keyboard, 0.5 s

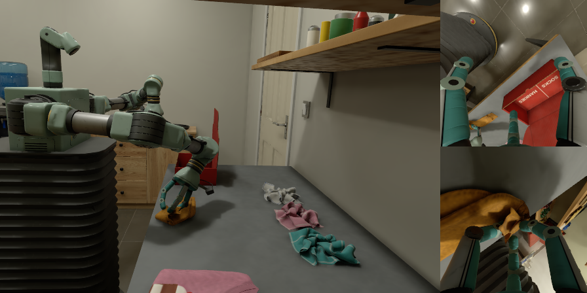R -151 405 930, -46 76 -46, -54 -65 -54, 24, tips 0 -20 147, 17 10 146, -17 10 147. L -316 244 1451, 0 100 0, 17 0 98, 142, tips 0 82 147, 71 -41 147, -71 -41 147. Base. Camera 443, 1 20 98, 100 -4 0

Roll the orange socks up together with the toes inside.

R> d2 r8 w1 i2 l2 z25 thumb 0 -12 0 index 11 7 1 middle -11 7 0
